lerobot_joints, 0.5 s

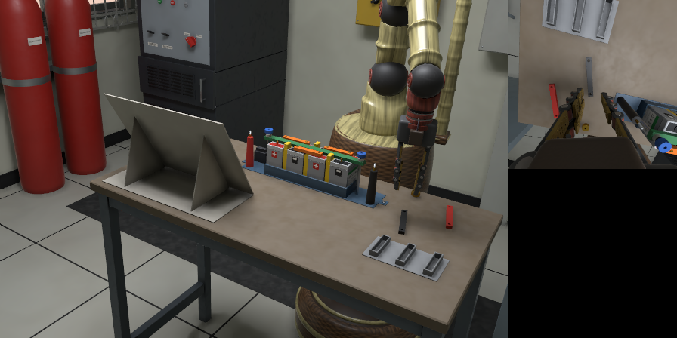R joints -24 3 31 99 -2 47 15, 511 197 105, 0 -2 -100, 17 -99 2, 36. Torso joints 186. Base. Camera 1799 414 713, -80 -42 -42, -47 88 2
{"j1.pos": -23.5, "j2.pos": 3.5, "j3.pos": 31.1, "j4.pos": 98.5, "j5.pos": -1.6, "j6.pos": 46.7, "j7.pos": 14.8, "grip.pos": 27, "t1.pos": 185.9, "forward.pos": 0.0, "left.pos": 0.0, "turn_left.pos": 0.0}

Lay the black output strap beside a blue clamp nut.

{"j1.pos": -24.1, "j2.pos": 7.4, "j3.pos": 34.5, "j4.pos": 98.0, "j5.pos": -1.4, "j6.pos": 39.0, "j7.pos": 15.2, "grip.pos": 27, "t1.pos": 186.0, "forward.pos": -0.1, "left.pos": 0.1, "turn_left.pos": 0.0}
